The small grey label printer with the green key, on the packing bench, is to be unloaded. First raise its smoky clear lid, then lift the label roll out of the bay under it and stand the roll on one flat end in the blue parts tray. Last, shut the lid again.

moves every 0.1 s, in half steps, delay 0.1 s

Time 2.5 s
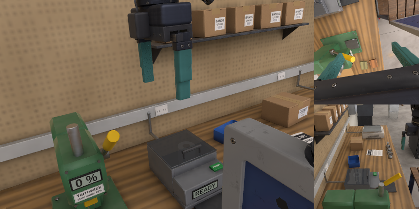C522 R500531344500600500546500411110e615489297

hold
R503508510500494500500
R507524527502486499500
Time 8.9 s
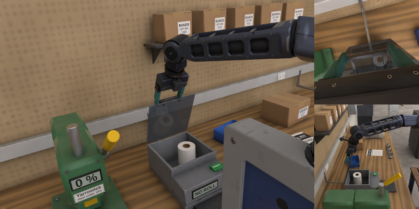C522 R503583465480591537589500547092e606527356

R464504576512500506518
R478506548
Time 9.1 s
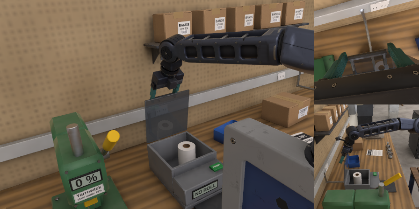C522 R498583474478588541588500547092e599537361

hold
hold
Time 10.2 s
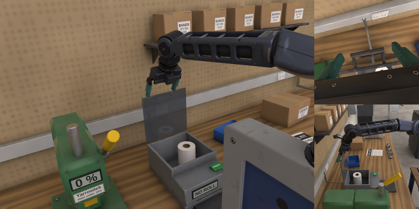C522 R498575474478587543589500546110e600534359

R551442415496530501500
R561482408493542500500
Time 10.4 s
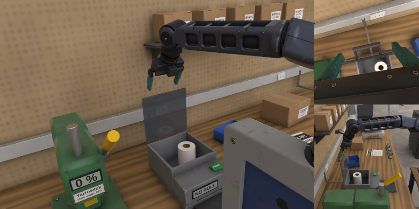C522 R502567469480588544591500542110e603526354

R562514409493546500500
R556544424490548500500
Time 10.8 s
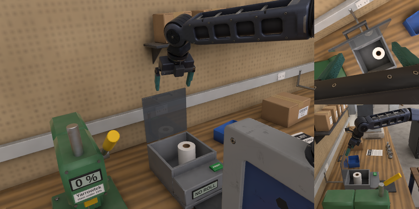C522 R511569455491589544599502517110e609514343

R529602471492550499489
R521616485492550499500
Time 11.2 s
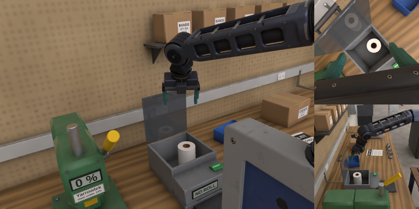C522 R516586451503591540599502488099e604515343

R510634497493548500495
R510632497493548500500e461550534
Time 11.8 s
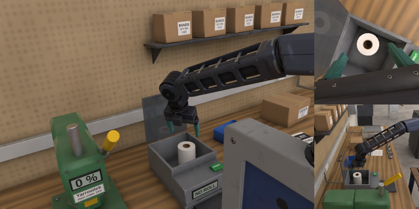C522 R518617450516594531587501451094e595527350

hold
R500508500500504500500
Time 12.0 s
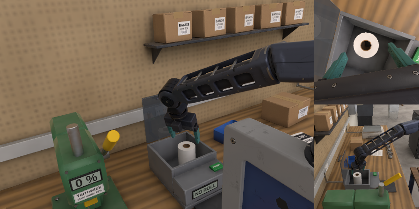C522 R519621450518594529585500448094e594528350

hold
hold
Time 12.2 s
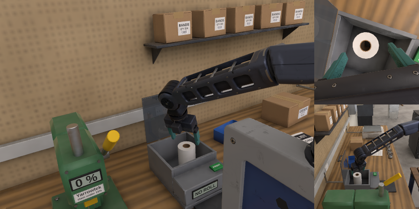C522 R519622450519594529584500446094e594528350

hold
R502520506
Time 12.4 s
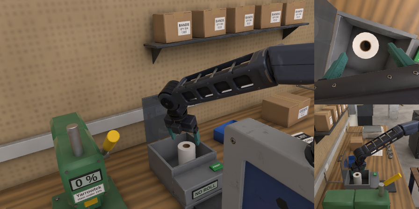C522 R519622450519594529584500446094e594528350

R504540512
R506564518
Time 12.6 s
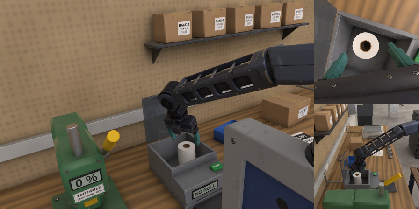C522 R519623451519594529584500446094e594529351

R509572518
R509570518
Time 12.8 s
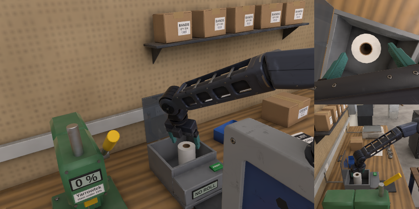C522 R520630452519594529584500446094e593532353

R508560514
R506538508
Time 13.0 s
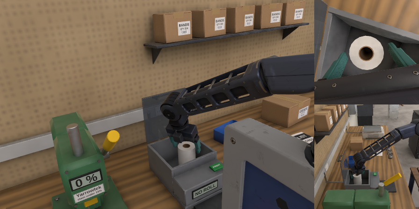C522 R520636454519594529584500446094e592534355

hold
hold
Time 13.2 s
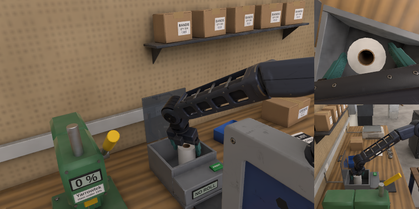C522 R521638454519594529584500446094e592535355

R500502500500500500460
R500500500500500500460
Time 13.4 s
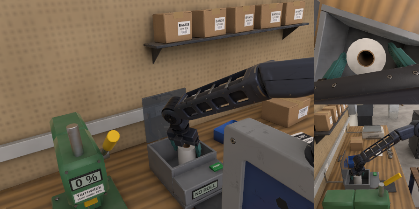C522 R521638454519594529584500446094e592535355

R500500500500500500460
hold
R500500500500500500460
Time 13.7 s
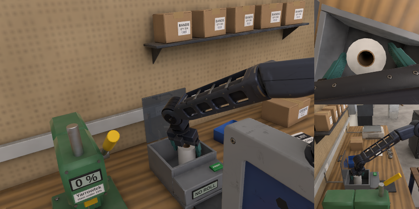C522 R521638454519594529584500446077e592535355

R500500500500500500460
R500496500500500500490
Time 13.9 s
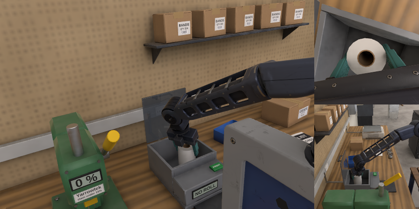C522 R521638454519594529584500446071e592535355

R502474496500500500490
R502446493500500500490
R504410489
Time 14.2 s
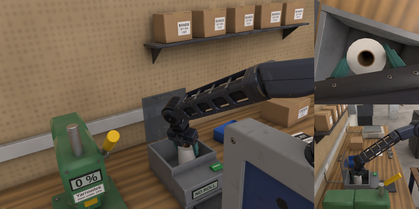C522 R521637454519594529584500446071e592535355

R506384488
R506366488
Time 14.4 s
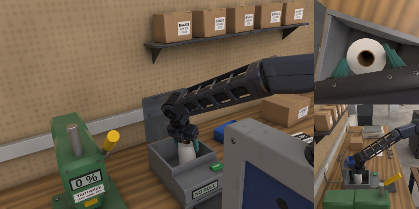C522 R521629453519594529584500446071e594530352

R508362491
R522366506
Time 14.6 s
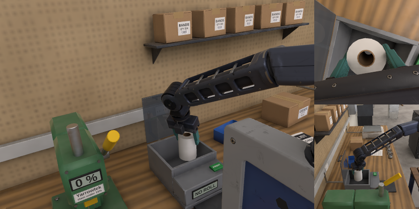C522 R522621453519594529584500446071e595528351

R539380526
R564416550
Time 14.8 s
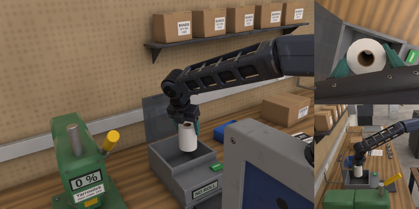C522 R523607453519594529584500446071e598523348

R582450571
R596480586
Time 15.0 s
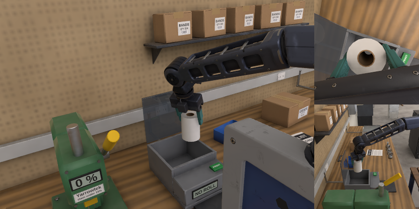C522 R528601457519594529584500446071e601523349

R603496593e549518543
R603504593
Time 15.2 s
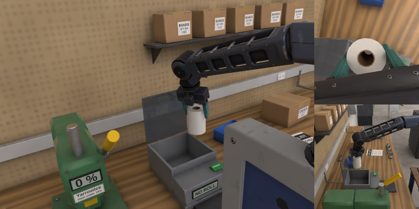C522 R534599462519594529584500446071e603523351

R603506593
R602512591
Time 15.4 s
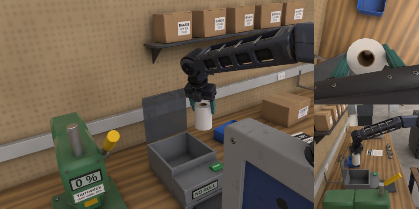C522 R545600472519594529584500446071e609526357

R603514593
R602524591
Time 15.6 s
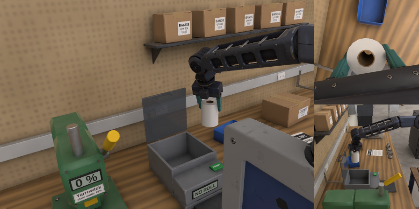C522 R553601480519594529584500446071e612529361

R601534590
R600544585
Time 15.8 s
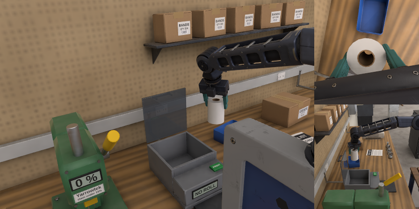C522 R559602485519594528584500446071e613531363

R598554582
R591562577
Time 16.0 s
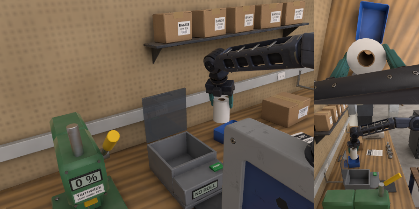C522 R569607494519594528584500446071e618536369

R585568571
R569562556
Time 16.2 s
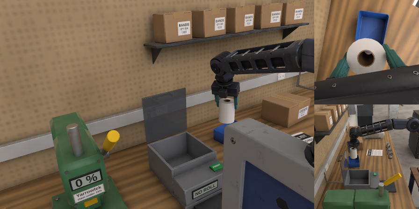C522 R577612501519594529584500446071e620541373

R554548542
R531530525
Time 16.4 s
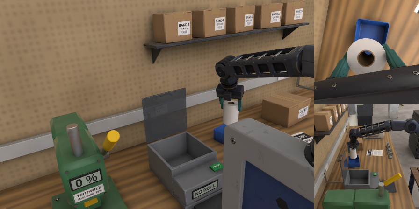C522 R583617506519594528584500446071e622545376

hold
hold
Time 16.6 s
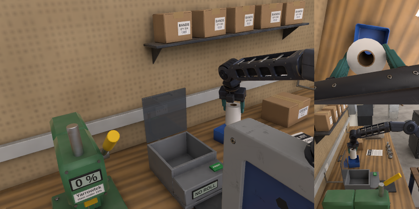C522 R585620508519594529584500446071e623546377

hold
hold
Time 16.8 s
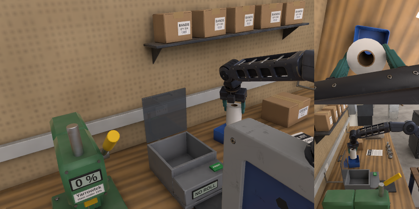C522 R585620508519594529584500446071e623546377

R502522499
R502548499
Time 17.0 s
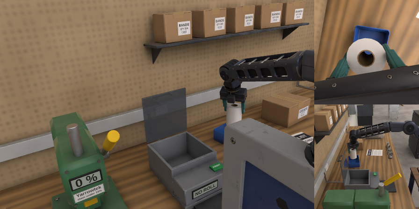C522 R585620508519594529584500446071e623546377

R500578500
R500592500
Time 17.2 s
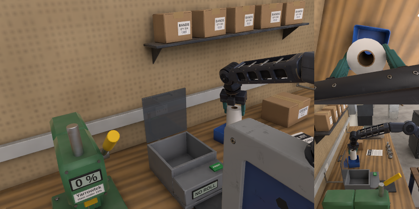C522 R586627508519594529584500446071e623548378

R499586498e503526515
R500568500500500500518
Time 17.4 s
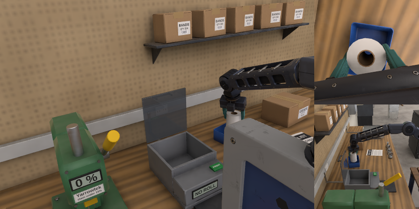C522 R585634508519594529584499446071e622550379

R499542498
hold
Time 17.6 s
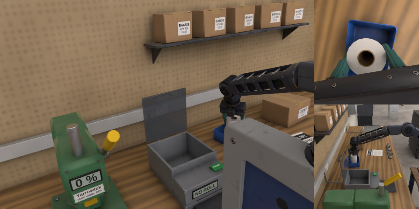C522 R585639508519594529584499446071e623552380

hold
hold
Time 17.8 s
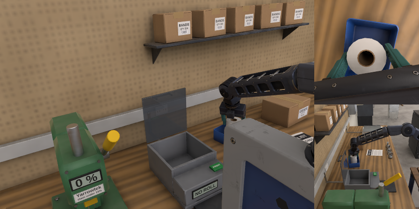C522 R585640508519594529584500446089e623552380

hold
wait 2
R500476500
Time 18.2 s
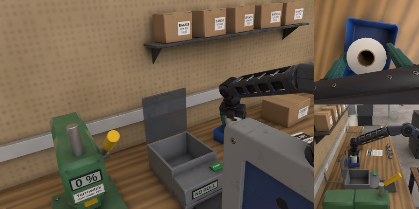C522 R585640508519594529584500446089e623552380

R500448500
R500412500
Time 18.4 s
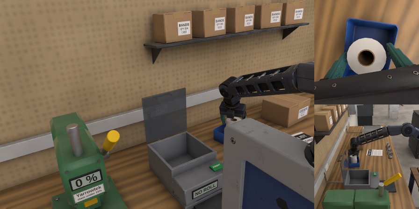C522 R585637508519594529584500446089e623551380

R499388498500498500500
R488376491501494502500
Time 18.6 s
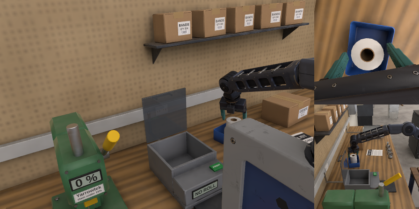C522 R585631508519594529584500446089e623549379

R471374481503486500504
R448386464503476500500
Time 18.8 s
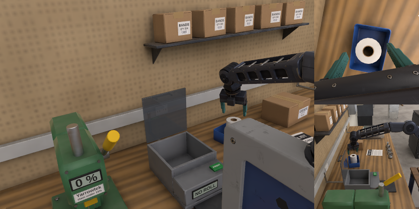C522 R585620507518594529585500448089e623546377

R427400452504466499510
R416410443507460500500
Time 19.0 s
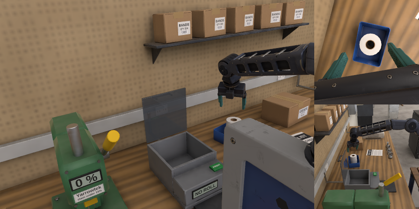C522 R578609503515593532590501456099e623538372

R410414439507456500500
R408416436507456500500
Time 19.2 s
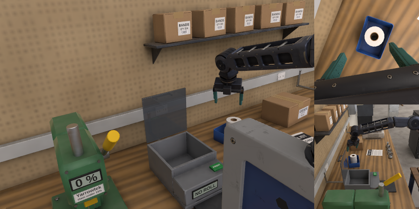C522 R571602498511593536595501468099e623532367

R408416436507454500506
R407416434507454500500
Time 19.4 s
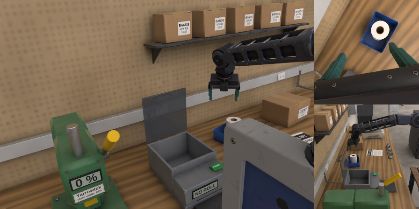C522 R564595493506592539598502480105e623527363

R407418434507454500500
R406418433506454501500e509458461
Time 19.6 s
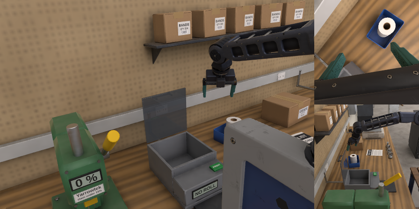C522 R558590489503591541599502490105e623524360

R405418436506454501505
R405420436507456500500
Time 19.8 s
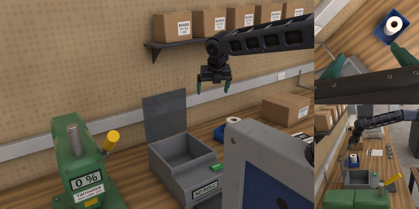C522 R549582482496590543600502506110e624519356

R400422439507456500500
R392430445507458500500
